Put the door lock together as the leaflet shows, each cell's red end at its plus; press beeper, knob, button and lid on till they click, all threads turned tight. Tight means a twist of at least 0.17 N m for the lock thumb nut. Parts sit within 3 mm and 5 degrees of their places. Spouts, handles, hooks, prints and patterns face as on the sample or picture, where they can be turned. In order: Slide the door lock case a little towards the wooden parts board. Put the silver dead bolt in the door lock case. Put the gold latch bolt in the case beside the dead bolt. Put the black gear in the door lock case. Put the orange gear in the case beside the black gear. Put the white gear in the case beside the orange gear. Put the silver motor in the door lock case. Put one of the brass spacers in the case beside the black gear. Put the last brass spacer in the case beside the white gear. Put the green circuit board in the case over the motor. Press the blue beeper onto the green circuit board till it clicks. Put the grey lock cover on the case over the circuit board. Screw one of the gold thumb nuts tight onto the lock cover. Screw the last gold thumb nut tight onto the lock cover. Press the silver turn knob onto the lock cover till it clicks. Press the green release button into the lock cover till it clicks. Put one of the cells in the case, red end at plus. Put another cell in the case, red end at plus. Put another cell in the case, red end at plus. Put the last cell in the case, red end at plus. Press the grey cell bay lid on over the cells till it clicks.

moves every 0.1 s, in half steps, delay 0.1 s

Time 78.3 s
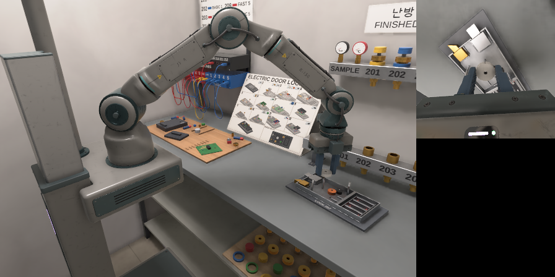C524 R590614424501600500600499508034e516507432

R498506499
R498508499
R500510500
R500512500
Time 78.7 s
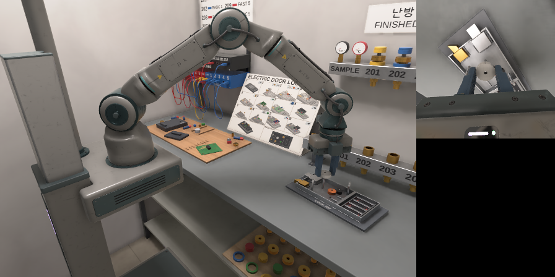C524 R589616424501600500600499508034e516508432

R500512500
R500512500
R500512500
R500512500
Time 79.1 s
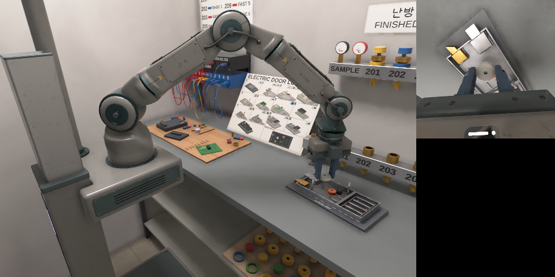C524 R589619424501600500600499508034e517509432

R500510500
R500510500
R500512500
R500512500
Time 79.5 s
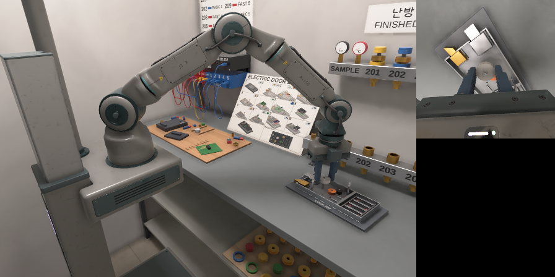C524 R589621424501600500600499508034e518510432

R500512500
R500510500
R500512500
R500512500
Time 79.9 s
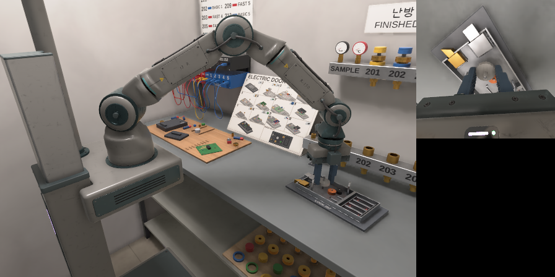C524 R589624424501600500600499508034e519512432

R500512500
R500510500
R500510500
R500512500
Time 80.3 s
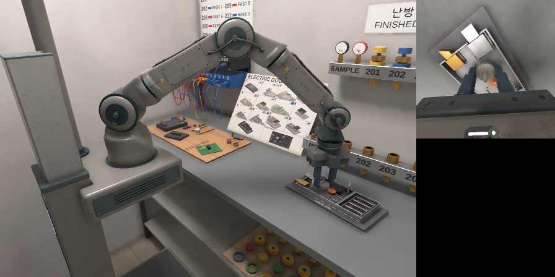C524 R589626424501600500600499508034e520513432

R500512500
R500510500
hold
hold
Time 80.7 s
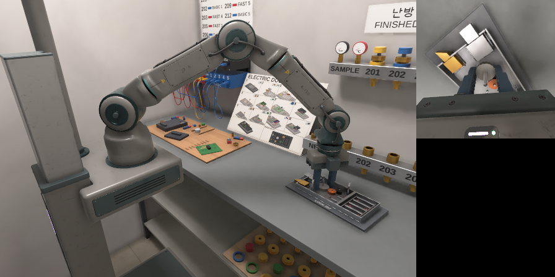C524 R589628424501600501600499508034e520515432

R500502500500500500510
hold
hold
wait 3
R498498499
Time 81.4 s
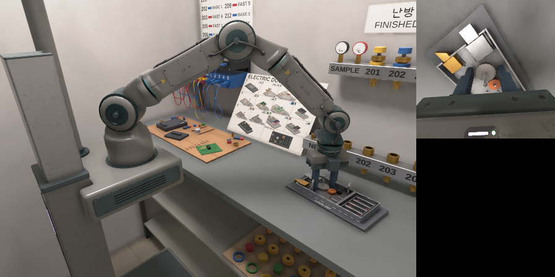C524 R589628424501600501600499508044e520515432

R498478499
R500452500
R499422504
R493402510
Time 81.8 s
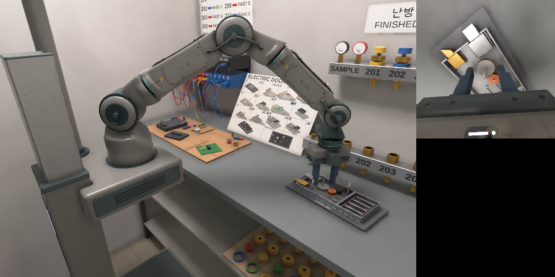C524 R589619425501600501600499508044e517509432

R476410534
R455434563
R439460586
R435476591499502502500e454450552
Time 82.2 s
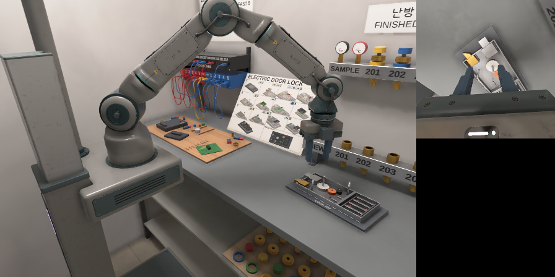C524 R581604436501600500600499508044e507496438

R433486592e458458554
R432494594e458464547
R433498592500502500500e459470544
R433502592e461476542
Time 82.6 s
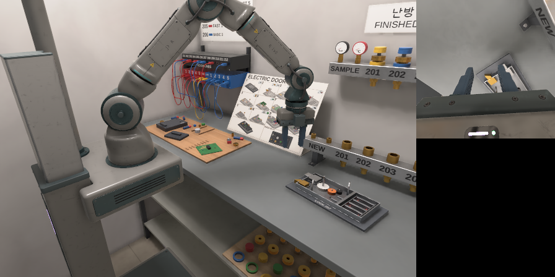C524 R569603453501600500600499507044e501490446

R434504594e465480543
R434506594e467484544
R435510593502502501500e469488545
R433512592
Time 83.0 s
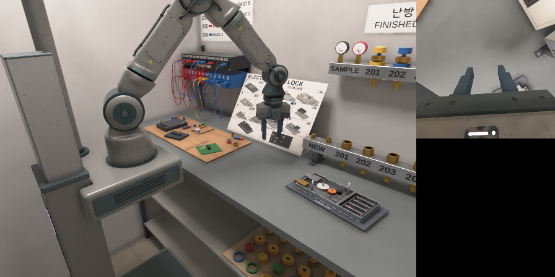C524 R553604476501600501600499505044e491484458

R434516590
R435516593500502500500
R435520593
R435522591
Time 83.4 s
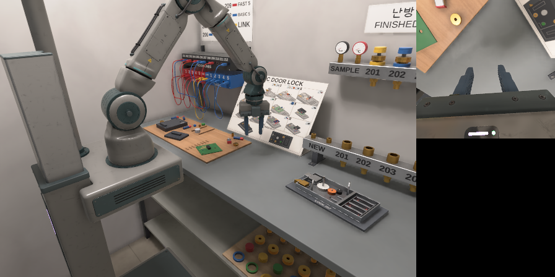C524 R541607493501600501600499504044e487484465

R436526589
R436532589
R439540586500502500500
R446544577
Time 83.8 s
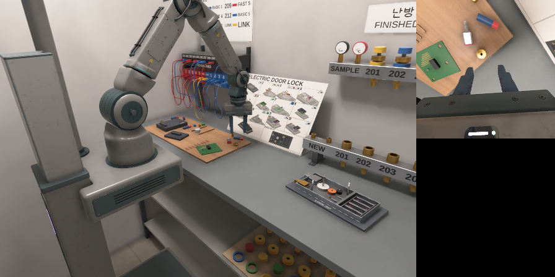C524 R526614514501600501600499504044e482487479

R461544557
R477538533
R492524512
hold
